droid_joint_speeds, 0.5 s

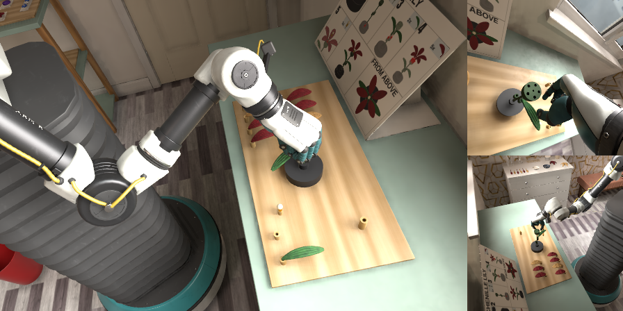R joints 10 20 104 -8 -95 53, 437 -410 159, -5 3 -100, 57 -82 -6, 12, tips 15 28 124, 15 66 125, 6 44 74, -10 40 66, -21 39 59. Torso joints 448. Base. Camera 183 -711 712, 22 55 -80, 81 -56 -16

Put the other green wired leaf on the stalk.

[-0.25, 0.65, 0.01, 1.11, 0.58, -0.80, 0.88, 0.000, 0.000, 0.000, 0.000, 0.000, 0.000, 0.000, 0.000, 0.000, 0.000, 0.000, 0.000, 0.000, 0.000, 0.000, 0.000, 0.000, 0.000, 0.000]
